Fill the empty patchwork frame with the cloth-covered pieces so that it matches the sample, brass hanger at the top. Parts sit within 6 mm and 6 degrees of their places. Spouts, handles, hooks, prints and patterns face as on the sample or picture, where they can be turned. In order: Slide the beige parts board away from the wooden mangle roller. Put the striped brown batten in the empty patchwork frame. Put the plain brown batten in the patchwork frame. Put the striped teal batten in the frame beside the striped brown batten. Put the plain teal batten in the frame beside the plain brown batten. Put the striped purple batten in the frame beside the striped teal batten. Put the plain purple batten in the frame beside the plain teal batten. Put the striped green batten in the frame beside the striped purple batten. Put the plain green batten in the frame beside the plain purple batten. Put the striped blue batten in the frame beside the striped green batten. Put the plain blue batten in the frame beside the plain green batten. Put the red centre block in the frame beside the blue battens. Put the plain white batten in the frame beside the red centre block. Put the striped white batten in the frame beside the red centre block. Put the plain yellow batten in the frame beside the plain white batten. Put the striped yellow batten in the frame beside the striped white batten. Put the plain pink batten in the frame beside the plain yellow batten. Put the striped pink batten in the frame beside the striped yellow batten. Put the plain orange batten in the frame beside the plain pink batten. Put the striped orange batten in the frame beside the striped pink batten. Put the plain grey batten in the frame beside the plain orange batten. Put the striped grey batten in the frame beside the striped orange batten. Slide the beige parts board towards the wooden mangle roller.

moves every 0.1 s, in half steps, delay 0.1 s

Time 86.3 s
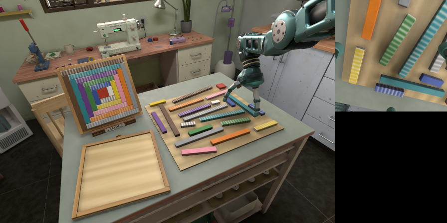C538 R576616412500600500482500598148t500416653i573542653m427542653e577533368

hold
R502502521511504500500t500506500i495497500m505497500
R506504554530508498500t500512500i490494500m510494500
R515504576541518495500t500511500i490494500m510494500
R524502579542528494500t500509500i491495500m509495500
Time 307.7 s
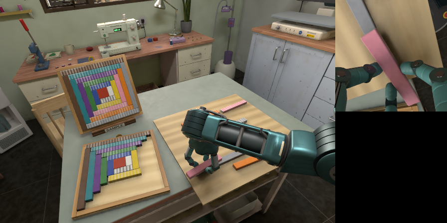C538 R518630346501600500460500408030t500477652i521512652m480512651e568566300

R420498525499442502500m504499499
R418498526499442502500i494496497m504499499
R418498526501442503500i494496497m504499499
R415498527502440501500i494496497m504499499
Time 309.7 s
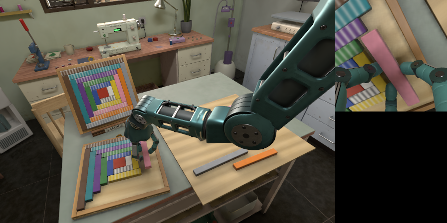C538 R468634362500600500570500429030t500477652i521512652m480512651e536561318

R500526500i494496498m504499499
R499514502t500502499i496497498m503500499
Rt500501500i498499499m501500500
R500502500t500499500i501500500m499500500
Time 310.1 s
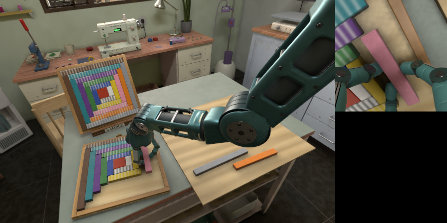C538 R468639362500600500570500429031t500477652i521512652m480512652e535561319

Rt500498500m499501500
Rt500498500i501501500m498501500
Rt500497500i502501500m497501500
hold
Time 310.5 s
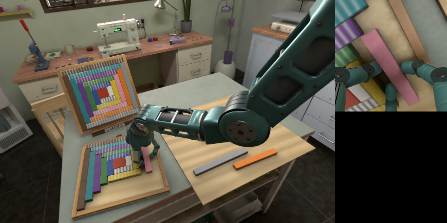C538 R468640362500600500570500429034t500475652i523513652m478512652e535561319

Rt500498500m498501500
R500498500501500503500t500498500i501501500m498501500
R501490498495500516500
R499480497493500528500t500498500i501501500
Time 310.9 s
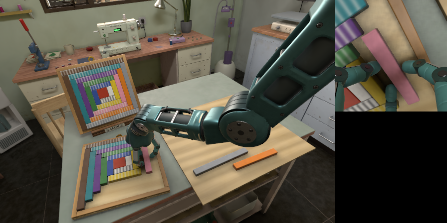C538 R468639362499600500570500429039t500472652i524514652m476514652e535561319

R496482495493500533500
R490488497494500526500
R484494495495500516500t500500501m499500501
R477496496
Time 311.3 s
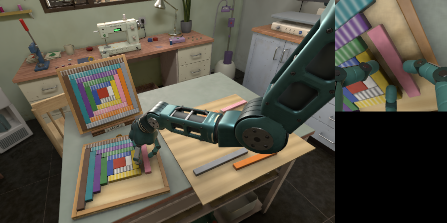C538 R466636361480598495569510428042t500470652i525515652m475514652e543563316

R478500494
R481500496
hold
hold
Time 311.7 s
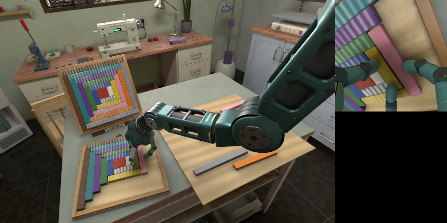C538 R462636360478597494569512428042t500471653i526515652m474515653e541563317

hold
hold
R498494499502500489500t500498500i501501500m499501500
R498484499505500480500
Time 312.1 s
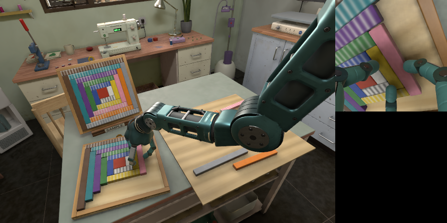C538 R462636360478597494569512428043t500471653i526515652m474515653e540563317

R503474506506502482500
R520470514502506489500
R536460526499512495500
R551448536499518495500
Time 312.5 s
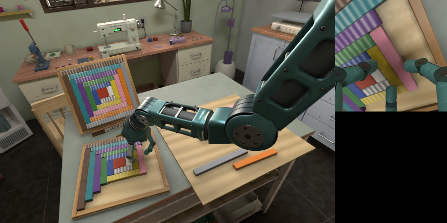C538 R464630362488599497568506427045t500469653i527515652m473516653e539562317

R563440546499522495500
R571440553500526493500
R578448557500530493500
R580454561500532493500
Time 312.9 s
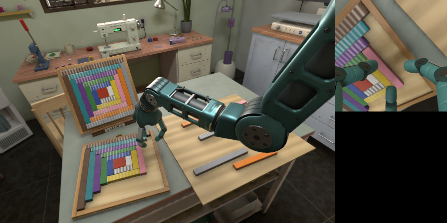C538 R476620370491600498557503418045t500469653i527516652m473516653e544563317

R587464562500532493500
R587470565500534493500
R589478566500536493500
R589482566500536496500
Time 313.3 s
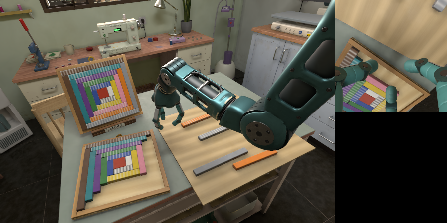C538 R493612382495600499537501407045t500469653i527516652m473516653e547564319

R591488567500536496500
R589492566500536496500
R591494567500534496500
R591494567500534496500
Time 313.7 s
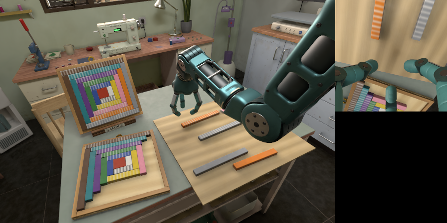C538 R511609396497600499512500401045t500469653i527516652m473516653e549563324

R591498567500534496500
R591498567502534497500
R592500565501532498500
R591498567501532498500
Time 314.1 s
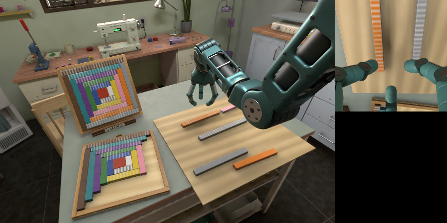C538 R532609411499600500485500401045t500469653i527516652m473516653e552560333

R591498567501530498500
R591498567501528498500
R591500567501528498500
R589500566501526498500
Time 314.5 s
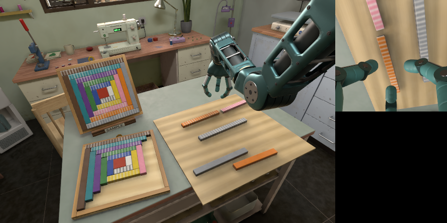C538 R551608425499600500464499407045t500469653i527516652m473516653e556555345

R583500560501524498500
R576498553501522498500
R556498542501516498500
R538498529503510499500
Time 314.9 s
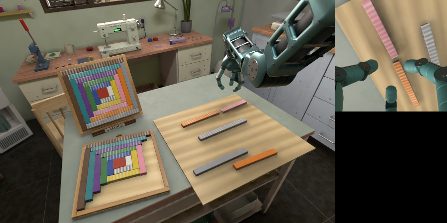C538 R566609436500600499451500413045t500469653i527516652m473516653e560550354

R520500514
R505500503500502500500
R498500499
hold
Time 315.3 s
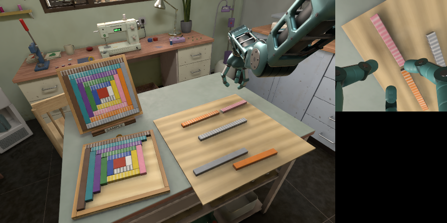C538 R571609439500600500447500415045t500469653i527516652m473516653e562546359

hold
hold
R501510498e499510497
R501524498e499526497
R499542497e501542498
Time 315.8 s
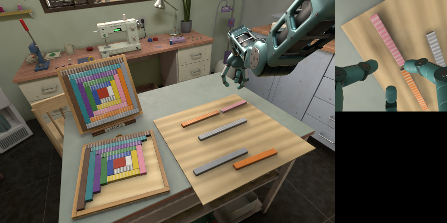C538 R571610439500600500447500415045t500469653i527516652m473516653e562548359

R499552502e500546500
R499558502e500546500
R499552502e500546500
R500548500e499548497
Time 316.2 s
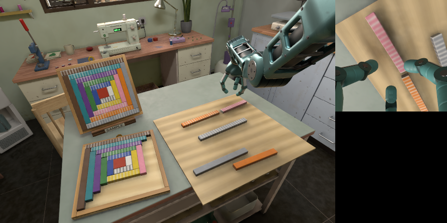C538 R571619439500600500447500415045t500469653i527516652m473516653e562555359

R500542500e499548497
R501530498e499546497
R500514500
hold
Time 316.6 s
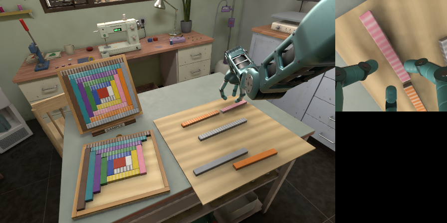C538 R571628439500600500447500415045t500469653i527516652m473516653e562565359

hold
hold
hold
R496524500
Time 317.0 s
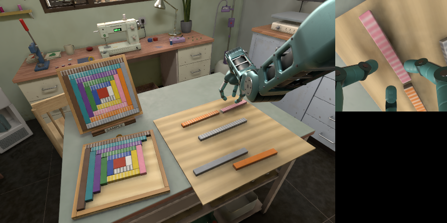C538 R571628439500600500447500415045t500469653i527516652m473516653e562566359

R493546500500498500500
R493556500
R497548501
R499536502
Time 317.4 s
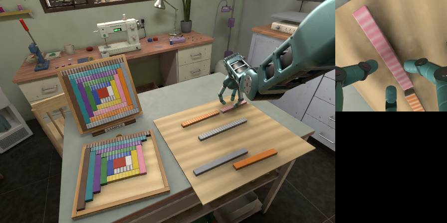C538 R570637440500600500447500415045t500469653i527516652m473516653e561564361

R500524500
R500510500
hold
hold
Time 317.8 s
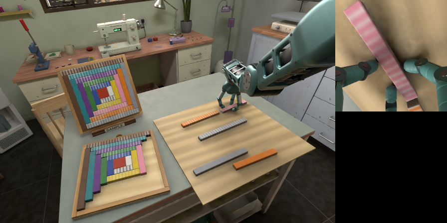C538 R570641440500600500447500415045t500469653i527516652m473515653e561563362

Rt500504500i498499500m503498500
Rt500509500i493496500m508496500
Rt500502499i498499499m502499499
Rt500505498i493496498m507496498
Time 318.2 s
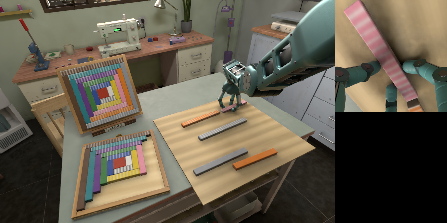C538 R570641440500600500447500415035t500475653i523513652m478513653e561563362

Rt500505498i493496497m507496497
Ri493496498m507496498
hold
hold
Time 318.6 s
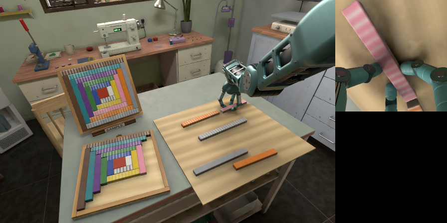C538 R570641440500600500447500415030t500477651i521512652m480511651e561563362

hold
R500472500
R498448499i493496498
R487454490502502501500m504498499
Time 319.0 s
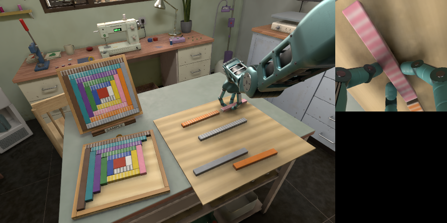C538 R570636440500600500447500415030t500477651i521512652m481511651e561565360

R473480475500504500500
R453492457500508500500
R437490445500510500500m505498498
R422492431500512500500m505498498
